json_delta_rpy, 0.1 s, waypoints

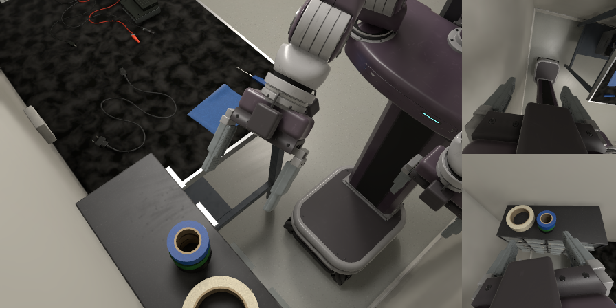R 641 1 121, 75 19 -64, 25 -97 1, 94. L 394 189 -11, 0 0 -100, 0 -100 0, 94. Camera 790 185 606, -30 -41 -86, -77 64 -3

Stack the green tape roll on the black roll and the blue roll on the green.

{"right": {"position": {"x": -3.6, "y": 0.8, "z": -0.7}, "rotation": {"roll": -0.1, "pitch": 0.4, "yaw": 0.0}}, "left": {"position": {"x": 1.0, "y": -0.2, "z": -0.5}, "rotation": {"roll": 0.1, "pitch": -0.1, "yaw": 0.0}}}
